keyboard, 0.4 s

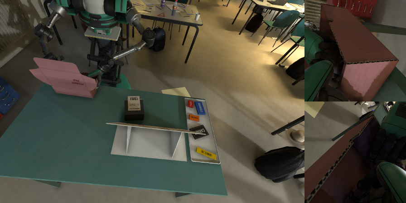R -451 762 678, 1 96 -28, 100 -1 0, 0, tips 9 41 122, 21 39 121, 3 51 126, -12 51 122, -28 53 109. L -312 740 667, 1 78 -62, 99 -7 -8, 21, tips 16 -34 123, 21 -72 125, 4 -69 125, -12 -72 121, -28 -68 109. Base. Camera 1557, 10 78 62, 99 -13 0

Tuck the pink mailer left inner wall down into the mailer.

L> d4 f3 w1 k1 j4 x16 thumb 1 -6 -2 index 1 5 -1 middle 0 3 -1 ring 0 1 0
